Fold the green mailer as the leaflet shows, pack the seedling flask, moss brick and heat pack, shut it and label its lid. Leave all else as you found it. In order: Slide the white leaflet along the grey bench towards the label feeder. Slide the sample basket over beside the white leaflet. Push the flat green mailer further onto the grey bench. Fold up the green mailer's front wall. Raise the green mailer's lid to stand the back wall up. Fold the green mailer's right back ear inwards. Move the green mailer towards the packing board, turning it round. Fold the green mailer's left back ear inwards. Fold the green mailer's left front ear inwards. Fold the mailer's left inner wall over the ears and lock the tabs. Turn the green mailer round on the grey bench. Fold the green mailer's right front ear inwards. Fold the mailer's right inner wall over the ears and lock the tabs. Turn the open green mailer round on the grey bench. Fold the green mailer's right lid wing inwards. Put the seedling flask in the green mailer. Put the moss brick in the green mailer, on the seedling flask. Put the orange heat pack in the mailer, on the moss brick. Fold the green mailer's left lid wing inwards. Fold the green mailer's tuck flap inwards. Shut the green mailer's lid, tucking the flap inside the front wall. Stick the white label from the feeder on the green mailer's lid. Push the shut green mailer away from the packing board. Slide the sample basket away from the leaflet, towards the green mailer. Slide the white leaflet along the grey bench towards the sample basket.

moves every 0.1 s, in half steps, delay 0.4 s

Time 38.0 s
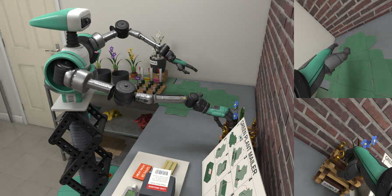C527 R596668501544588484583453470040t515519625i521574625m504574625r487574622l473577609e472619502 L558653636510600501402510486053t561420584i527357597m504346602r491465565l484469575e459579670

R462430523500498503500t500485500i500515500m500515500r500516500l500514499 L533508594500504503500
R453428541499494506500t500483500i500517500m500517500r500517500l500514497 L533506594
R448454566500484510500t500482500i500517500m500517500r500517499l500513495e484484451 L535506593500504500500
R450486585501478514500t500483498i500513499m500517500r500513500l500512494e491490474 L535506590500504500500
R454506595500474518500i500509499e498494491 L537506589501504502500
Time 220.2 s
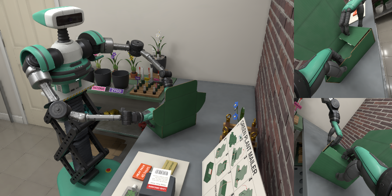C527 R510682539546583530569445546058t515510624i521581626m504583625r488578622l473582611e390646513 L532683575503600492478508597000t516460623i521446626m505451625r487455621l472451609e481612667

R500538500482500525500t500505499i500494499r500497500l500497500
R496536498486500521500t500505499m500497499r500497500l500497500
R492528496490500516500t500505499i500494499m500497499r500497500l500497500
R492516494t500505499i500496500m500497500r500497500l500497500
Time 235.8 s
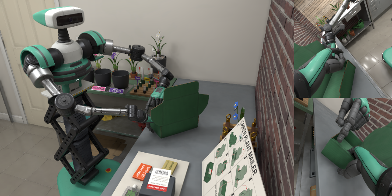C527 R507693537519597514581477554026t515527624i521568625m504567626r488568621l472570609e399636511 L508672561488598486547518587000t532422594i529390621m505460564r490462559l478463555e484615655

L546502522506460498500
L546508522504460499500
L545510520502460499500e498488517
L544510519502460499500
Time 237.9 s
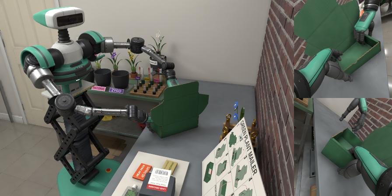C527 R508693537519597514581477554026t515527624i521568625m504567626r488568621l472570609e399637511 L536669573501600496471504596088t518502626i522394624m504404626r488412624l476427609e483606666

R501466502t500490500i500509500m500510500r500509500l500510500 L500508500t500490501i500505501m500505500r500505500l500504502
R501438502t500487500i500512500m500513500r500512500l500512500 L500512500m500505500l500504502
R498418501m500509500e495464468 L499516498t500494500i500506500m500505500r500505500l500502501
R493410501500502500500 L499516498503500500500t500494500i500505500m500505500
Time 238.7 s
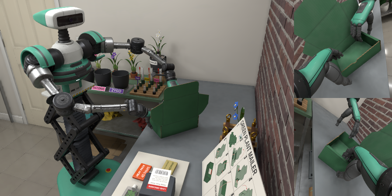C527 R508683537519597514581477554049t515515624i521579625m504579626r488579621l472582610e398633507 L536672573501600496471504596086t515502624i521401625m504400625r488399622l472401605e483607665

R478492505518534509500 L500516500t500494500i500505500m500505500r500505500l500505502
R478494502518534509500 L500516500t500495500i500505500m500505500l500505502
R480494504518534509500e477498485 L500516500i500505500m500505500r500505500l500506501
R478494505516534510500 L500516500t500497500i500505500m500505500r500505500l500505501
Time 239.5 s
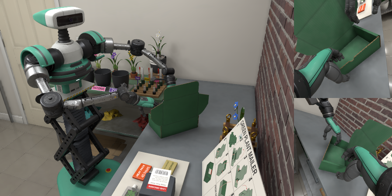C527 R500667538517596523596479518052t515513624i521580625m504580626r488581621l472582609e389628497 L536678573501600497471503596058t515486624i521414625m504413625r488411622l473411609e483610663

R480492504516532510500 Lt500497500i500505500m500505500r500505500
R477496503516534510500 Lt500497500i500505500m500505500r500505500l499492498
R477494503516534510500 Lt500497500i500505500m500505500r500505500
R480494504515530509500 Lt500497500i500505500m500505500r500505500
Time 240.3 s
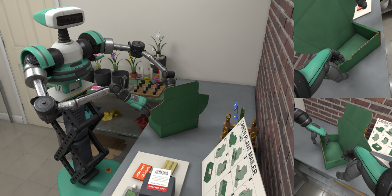C527 R492665540518592535595492471052t515513624i521580625m504580626r488581621l472582609e382632495 L536683573500600498471502596040t515480624i521426625m504425625r487423622l473414610e483612661

Lt500497500i500505500m500505500r500505500
Lt500497500i500505500m500505500r500505500
Lt500497500i500506500m500505500r500505500
Lt500497500i500506500m500505500r500506500
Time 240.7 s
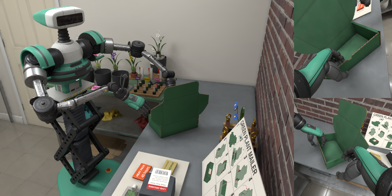C527 R490664540520590538592497460052t515513624i521580625m504580626r488581621l472582609e381632495 L536683573500600498471502596029t515476624i521433625m504432625r487430622l472410609e483611661

Lt500497500i500506500m500505500r500506500
Lt500496500i500506500m500505500r500506500
Li500506500m499505500r500506500
Lt500497500i500501499m499505500r500506500
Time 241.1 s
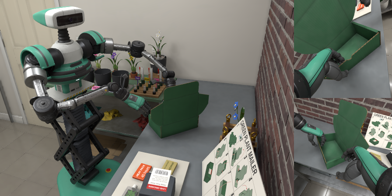C527 R490664541519590538592497461052t515513624i521580625m504580626r488581621l472582609e381632495 L536683573500600498471502596020t515473624i521439626m504437625r487435622l472410609e483611661

Lt499496500m500505500r500506500
hold
Lt500496500
Lt500496500
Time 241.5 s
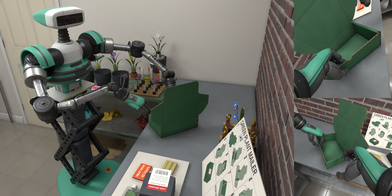C527 R490664541519590538592497461052t515513624i521580625m504580626r488581621l472582609e381632495 L536683573500600498471502596010t515470624i521445626m504444626r488442622l472410609e483611661

Lt500496500i500499501
Lt501490496i499505498m500504498r500503500
Lt503475488i499514494m500508495l500501500
Lt506463478i499521489m501513492l500502501
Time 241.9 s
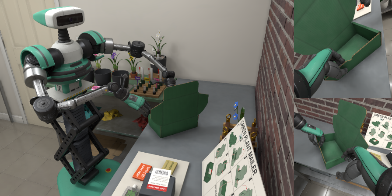C527 R490664541519590538592497461052t515513624i521580625m504580626r488581621l472582609e381632495 L536683573500600498471502596003t515466624i521446625m504449626r488449622l472410609e483611661

Lt505463478m501513492r501507497
Lt505464479m502513493r501507496l501502501
Li500520489
Li500521489m500513493r501504498l501500500
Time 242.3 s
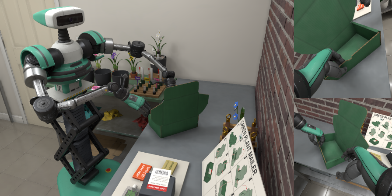C527 R490664541519590538592497461052t515513624i521580625m504580626r488581621l472582609e381632495 L536683573500600498471502596000t515461623i521447624m503450625r487451622l472411609e483611661

hold
hold
hold
R497498503
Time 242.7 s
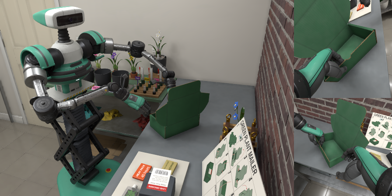C527 R490664541519590538592497461052t515513624i521580625m504580626r488581621l472582609e381632495 L536683573500600498471502596000t516460623i520447624m503451625r487454621l472413610e483612661

R495496504
hold
Lt503465479
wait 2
L500506500
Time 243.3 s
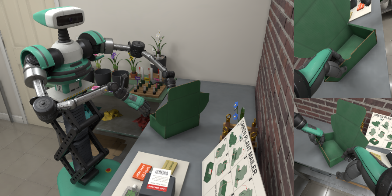C527 R489664541519590538592497461052t515513624i521580625m504580626r488581621l472582609e381632495 L536683573500600498471502596000t516460623i521447624m503451625r488454621l472412610e483612661

L500510500
hold
L498508501
R501500502
Lt502465479
hold
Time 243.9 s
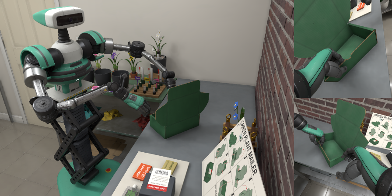C527 R489664541519590538592497461052t515513624i521580625m504580626r488581621l472582609e381632495 L536683573500600498471502596000t516460623i521447624m503451625r488454621l472412610e483612661

R507500486502498499500
R520500461506494495500
R522500448511502491500
R513502456515516487500 Lt501465480m502513492
R503504469519526485500
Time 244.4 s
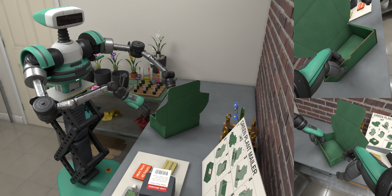C527 R489664541519590538592497461052t515513624i521580625m504580626r488581621l472582609e381632495 L536683573500600498471502596000t516460623i521447624m503451625r488454621l472412610e483612661

R500504472519532485500
R500502474520532486500
R498502473520532486500
R502502470520532486500
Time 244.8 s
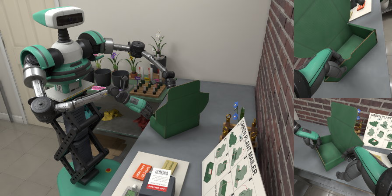C527 R493664534525587543591494458052t515513624i521580625m504580626r488581621l472583609e378633494 L536683572500600498471502596000t516460623i521447624m503451625r488454621l472412610e483612661

R503504469520532486500e477530513
R516506456521528485500e487524513
R534510431521522485500e500514510
R552512411521514485500e519498505
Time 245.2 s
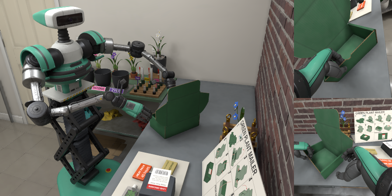C527 R493664529541578547580493441052t515513624i521580625m504580626r488581621l472583609e372639495 L536683573500600497471503596000t516460623i521447624m505451625r488454621l472412610e483612661

R561514404520506489500
R567512417514494491500
R570508437505484496500e569452496
R569504464500480500500e577456509
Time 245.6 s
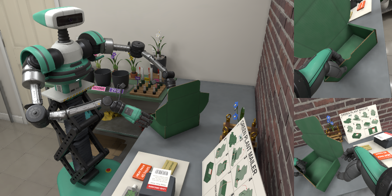C527 R496664521559566547566495425052t515513624i521580625m504580626r488581621l472582609e369644498 L536683573500600497471503596000t516460623i521447624m505451625r488454621l472412610e483612661

R561500502498482501500
R546498537499486498500
R511500564
R483498574500504500500 Lt500466480r501504498
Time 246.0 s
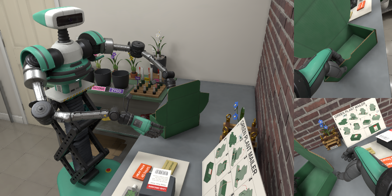C527 R510667503562556555566500425052t515513624i521580625m504580626r488581621l472583609e379637497 L536683573500600498471502596000t516460623i521447624m505451625r488454621l472412610e483612661

R485490579501514502500
R509478578500520500500
R534464567500526500500e530534553
R550456552500532500500t503494501e548520559
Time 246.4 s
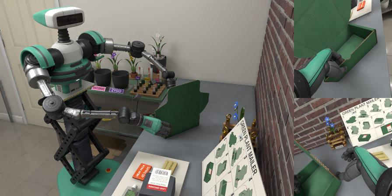C527 R518667509556556561574500432052t515514624i521580625m504580626r488581621l472583609e389634501 L536683572500600498471502596000t516460623i521447624m505451625r488454621l472412610e483612661

R555460543500530500500t504494501e557502554 Lt500464479i498519490m501511493r500501499
R550474536500522500500t505493501e554494547
R532486523500512500500e534492529
Rt505498500 Lm502510495r500501500
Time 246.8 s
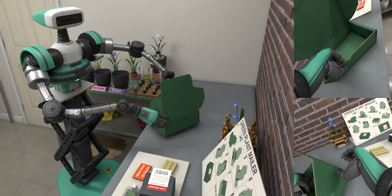C527 R518663522563556553564500423048t512517624i521580625m504580626r488581621l472583609e388642506 L536684573500600498471502596000t516461623i521448624m505452624r488456620l472412610e483612662

hold
Rt503501500
Rt503502500
Rt501500500i500498500m500497500r500498500l500499500
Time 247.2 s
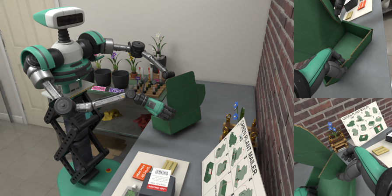C527 R528657528571556543552500414055t514510625i521580625m504580626r488581621l472583609e397642515 L537684573500600497471503596000t516461623i522447624m503453623r488457619l472412610e483612661

Rt499500500i500495500m500494500r500495500l500496500
Rt499500500 Lt498465480m500510494r501501499
Ri500495500m500494500r500495500l500496500
Ri500495500m500494500r500495500l500496500
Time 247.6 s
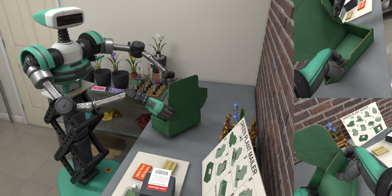C527 R528657528571556542551500414055t516510624i521580625m504580626r488581621l472583609e398642515 L536683572501600498471503596000t517461623i522447624m505452624r488457620l472412610e483612661

Ri500495500m500494500l500496500
Ri500495500m500494500r500496500l500496500
Ri500495500m500494500r500496500l500496500
Ri500495500m500499499r500496500l500496500 Lm499510494r500502499
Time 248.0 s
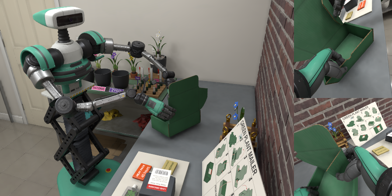C527 R528657528571556542551500414049t514510624i521575625m504574626r488576621l472578609e398642515 L536683572501600498471503596000t517461623i522447624m506452625r489457619l473412610e483612661

Ri500495500r500496500l500495500
Ri500495500r499499500l500495500
Ri500495500r500501500l500495500
Rt502518498i500494498m500497499r500498500l500495500
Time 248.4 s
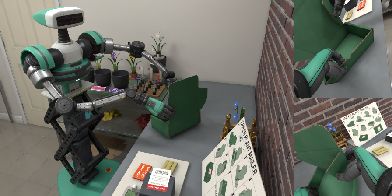C527 R528657528571556542551500414044t514509624i521569625m504567626r488570621l472573609e398642515 L536683572501600498471503596000t517461623i522447624m506452625r489457619l473412610e483612661

Rt503536493i499486495m500492498r500496499
Rt505548485i499479491m501489496r500494499 Lt497465480m503510494r501503498
Rt504534488i499479490m501490496r500495499
Rt503523490i499477490m501486496r500496499l500497500
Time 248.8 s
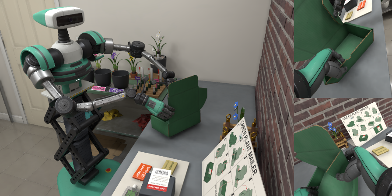C527 R528657528571556542551500414042t514509624i521564626m504568625r487569622l472567609e398642515 L536683572501600498471502596000t516461623i522447624m502453624r488457619l473412610e483612661

Rt501514495i499478492m500491499l500491500
Rt500509497i499481493r500499500l500491500
Rt501513495i499482492r500499500
Rt502518493i498482491m500493497
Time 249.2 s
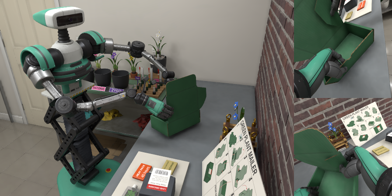C527 R528657528571556542551500414003t516540619i520555622m505559622r488563621l472564609e398642515 L536683573500600498471502596000t516461623i522448624m503453624r489457619l473412610e483612661

Rt501517493i497485492m500494497r500499500
Rt501507498i500493497m500498499
Rt501500500i501500500m500501500r500501500l500501500
Rt500499500i500501500m500501500r500502500l500502500
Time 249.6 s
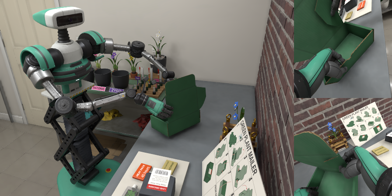C527 R528657528571556542551500414002t516536621i522551623m505555623r488561620l472555610e397642515 L536683573500600498471502596000t516461623i522448624m503453624r489457619l473412610e483612661

Rt500498500i501501500m500502500r500503500l500503500
Rt500498500i501502500m500502500r500504500l500504500
Rt500496500i501505500m500505500r500505500l500506500 Lt496465480i497521489r501504497
Rt501487501i500517500m500513500r500511501l500514500
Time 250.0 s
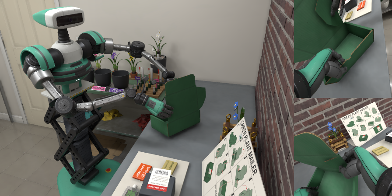C527 R528657528571556542551500414004t515535622i522552624m504556624r488560620l472554609e397642515 L536683573500600498471502596000t516461623i522448624m503453624r489457619l473412610e483612661

Rt501479502i500524500m500520501r500514501l500519500
Rt501475501i498524500m500518501r500514501l500516500
Rt501480501i498512501m500510501l501512499
Rt501487500i498502501r500503500
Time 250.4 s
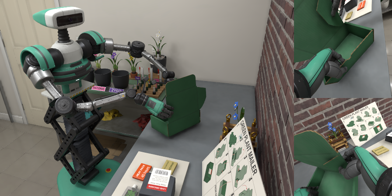C527 R528657528571556542551500414012t515531622i523556624m504560624r488565620l472559609e397642515 L536683573500600498471502596000t516461623i522447624m503453624r489457619l473412610e483612661

Rl500504500
Rt500499500
Rt500503500
Rt500505500
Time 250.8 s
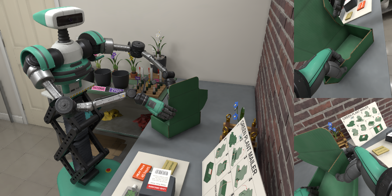C527 R528657528571556542551500414057t515508624i522581625m504579625r488580621l472578610e398642515 L536683572500600498471502596000t516461623i521447624m503453624r489457619l473412610e483612661

Rt500506500 Lt496466481r500504497
Rt500506500
Rt500506501
Rt500506501
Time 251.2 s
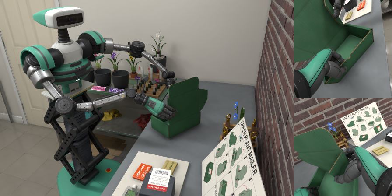C527 R528657528571556542551500414065t515500624i521580626m504580625r488581621l472583609e398642515 L536683572500600498471502596000t516461623i521447624m503453624r489457619l473412610e483612661

hold
Rt500504500
hold
hold
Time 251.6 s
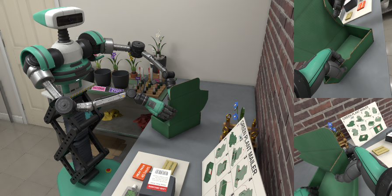C527 R528657528571556542551500414059t515507624i521580626m504580625r488581621l472583609e398642515 L536683572500600497471502596000t515461623i521447624m503452624r488457618l472412610e483612661

hold
Rt501501500
hold
R503500495500498500500t501500500
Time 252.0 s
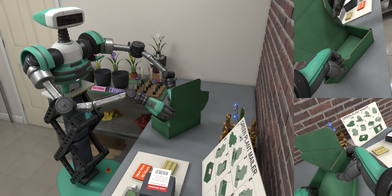C527 R528657528571556542551500414054t515511625i521580626m504580625r488581621l472583609e398642515 L536683572500600497471502596000t515461623i521447624m503452624r487457618l471412610e483612661

R505502488500494500500
R507502484500492500500
R505502483500490500500
R499502486500490500500 Lr502505498
R490502488500492500500
R487500490500494500500
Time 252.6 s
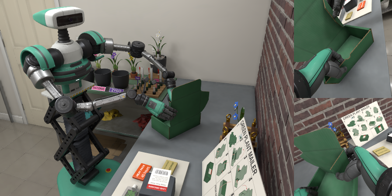C527 R528657526570556544553500415054t515511625i521580626m504580625r488581621l472583609e398641514 L536683572500600497471502596000t515461623i521447624m503452624r487457618l471412610e483612661

R484500490500492500500t500500499
R479500481500486500500t500499500
R475498469500480500500
R466498455500478500500t499500500
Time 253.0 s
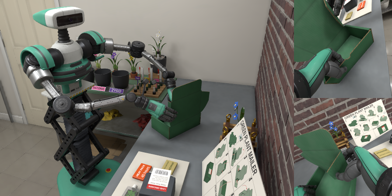C527 R527658524567556548558500419055t515511624i521580626m504580625r488581621l472583609e397639512 L536683572500600498471502596000t515461623i521447624m503453624r488457619l472412610e483612661

R458498449500480500500t500502500
R466498461500488500500t500503500
R483498483500494500500
Rt500502500
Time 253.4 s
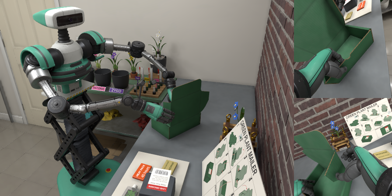C527 R523658520562556555567500426055t515510624i521580626m504580625r488581621l472583609e393637506 L536683572500600498471502596000t515461623i521447624m503453624r488458619l472412610e483612661

hold
hold
Li499522488r502506496
R499500498
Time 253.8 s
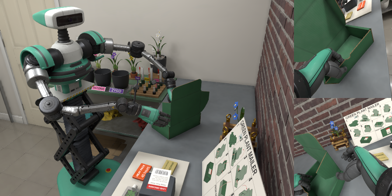C527 R517657514557556560573500431053t515512624i521580626m504580625r488581621l472583609e387634499 L536683572500600498471502596000t515461623i521447624m503453624r488458619l472412610e483612661

R467496488e467498478
R427492474e427496459
R402492456497500503500
R402492446495498504500
R410500434489498509500 L493500498502494499500
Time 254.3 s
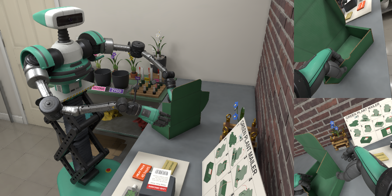C527 R517657513557556560573500431052t515513624i521580626m504580625r488581621l472583609e387634499 L536683572500600498471502596000t515461623i520447624m503453624r487458619l471412610e483612661

R419504426486496511500 L486492493500486500500e502480506
R424508420482496512500 L476490483500476500500
R424510417482496512500 L467490475500468500500
R424512417480496514500 L460496470500464500500
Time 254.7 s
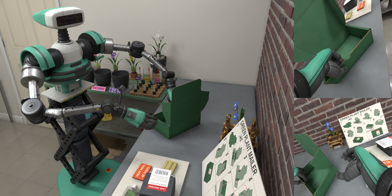C527 R498656504556559558573499431052t515513624i521580626m504580625r488581621l472583609e371632491 L536683572500600498471502596000t515461623i520447624m503453624r487458619l471412610e483612661

R424512417481496515500 L459498469500462500500
R427510417480496514500 L462498469500462500500
R429510419482498512500 L463498471500462500500
R427512420482498512500 L463498471500462500500e505502475
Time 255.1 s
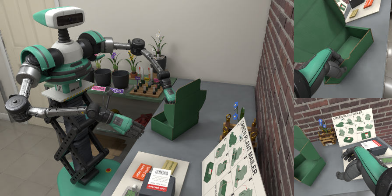C527 R483658488549570552574497433052t515513624i521580626m504580625r488581621l472583609e357625485 L531682569501600498455502589000t515461623i520447624m503453624r487458619l471412610e484608662

R426512419481498515500e461472496 L460498470500462500500
R426512419481496515500e465472498 L462498469500460500500
R427510417480496514500 L462498469500460500500
R427514420480496514500 L463500471500462500500
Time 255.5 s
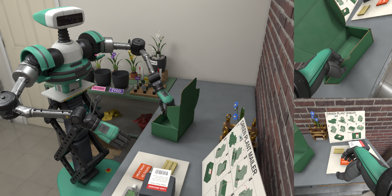C527 R469661473542579544576495435052t515513624i521580626m504580625r488581621l472583609e347620483 L524682564501600499436502576000t515461623i520447624m503453624r487458619l471412610e484607660

R427512420480498514500 L462500472500462500500
R427512420482498512500 L462498472500462500500
R427512420482498512500 L462498472502462499500
R427512420480496514500 L466502474503466500500t496466481m502510495r503507495
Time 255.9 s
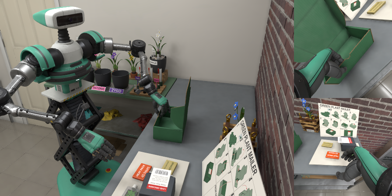C527 R452664454532589532578494438052t515513624i521580626m504580625r488581621l472583609e339615483 L516682557501600499416502554000t515461623i520447624m503453624r487458619l471412610e485608653

R426512419481496515500 L470506476501470502500
R427512420481498515500 L483506485500482500500m501508495
R428512422482498512500 Lm499505497
R449508446486498509500 L500500503502498499500m500506496
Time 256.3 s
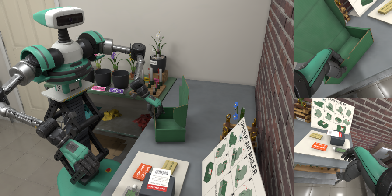C527 R437667438524595521580493441052t515513624i521580626m504580625r488581621l472583609e334612483 L508682551502600499404502530000t515461623i520447624m503452624r487458619l471412610e485611643

Lm502510494
R497500497 Lm501509495
R501500502498500501500 L500500500
hold
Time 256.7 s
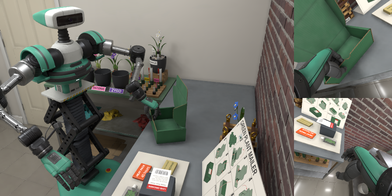C527 R422669421515599509582493443052t515513624i521580626m504580625r488581621l472583609e332611484 L505683548502600499402502519000t515461623i520447624m503452625r489457619l473412609e484614637

Lm503511493
R500498500i500501500
Rt500496501i500506501m500503501r500496499l500499500 Lm502510494
Rt500487501i501513501m500511501r500482492l502487499 Lm501508495
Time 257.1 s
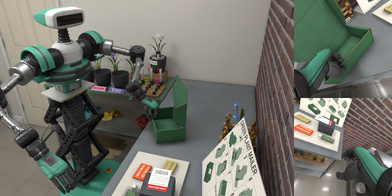C527 R421670420513599507582493444052t515513624i521580626m504580625r488581621l472583609e332611484 L505683549502600500402502519000t515461623i520447624m502452624r489457619l473412609e484614636

Rt500479499i502521499m501519500r502462471l506464487 Lm500506497
Rt500480498i502519498m502521499r502465454l507458465 Lm499505498
Rt500487498m502515499r502481456l503473455 Lm501508496
Rl501492468
